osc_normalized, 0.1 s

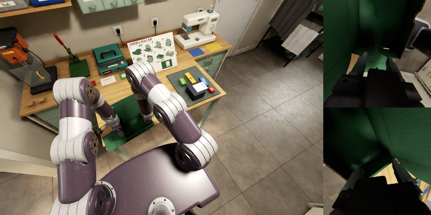R 450 -117 67, 43 -4 -90, 90 -11 43, 85. L 413 80 76, -1 0 -100, -99 -11 1, 57. Base. Camera 7 -30 869, 48 -23 -85, -43 -90 0

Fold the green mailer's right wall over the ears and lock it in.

[0.000, -0.037, 0.004, 0.110, 0.010, -0.238, -0.80, -0.029, 0.048, 0.028, -0.007, 0.050, 0.112, -0.22, 0.000, 0.000, 0.000]
